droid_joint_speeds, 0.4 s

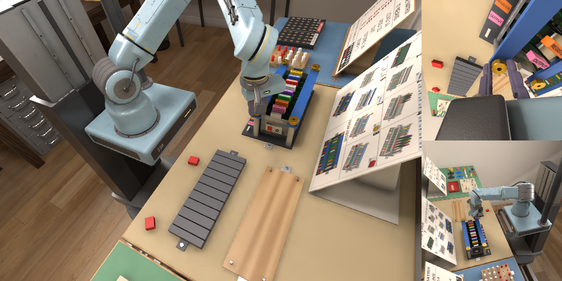R joints -65 53 -83 121 37 79 159, 467 79 111, 0 -2 -100, 74 67 -1, 24. Torso joints 460. Base. Camera 632 -383 567, -37 53 -76, 88 46 -11

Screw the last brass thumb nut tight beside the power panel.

[0.00, 0.00, 0.00, 0.01, 0.01, -0.01, -0.01, 0.46, 0.000, 0.000, 0.000, 0.000]
